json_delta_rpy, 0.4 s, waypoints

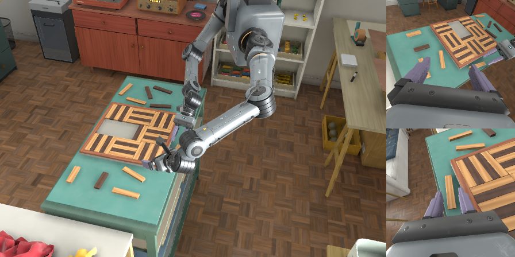R 385 303 64, 43 68 -59, 85 -53 0, 38. L 499 548 215, 41 -71 -57, -87 -50 0, 94. Base. Camera 533 1510 1234, -13 -73 -67, -99 15 4

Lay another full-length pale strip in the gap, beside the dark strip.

{"right": {"position": {"x": -2.2, "y": 1.8, "z": -1.5}, "rotation": {"roll": 0.1, "pitch": -0.4, "yaw": -0.5}}, "left": {"position": {"x": 0.2, "y": -0.3, "z": -0.1}}, "base": {"forward": 0.2, "left": -0.1, "turn_left": 0.0}}
